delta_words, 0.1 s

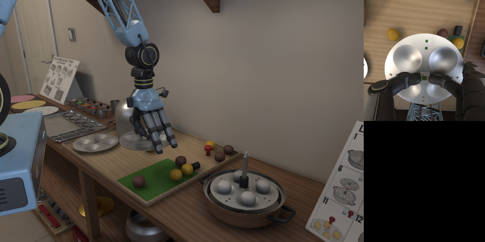R -124 376 893, 0 100 0, 69 0 -72, 15, tips 0 -19 157, 30 103 173, 0 19 159, -30 101 174. Camera 1328, 0 34 94, 100 1 0

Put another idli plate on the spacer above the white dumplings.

R right 45 up 21 near 30 ccw 1 close 14t500513493i500505496m500480488r500498501
